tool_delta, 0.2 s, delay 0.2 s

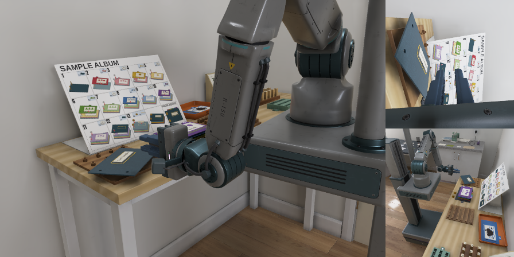R -119 239 687, -73 2 68, -2 -100 1, 15. Base. Camera 338, -1 29 96, 100 4 0

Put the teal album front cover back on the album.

R500468493500500500500 B500500500
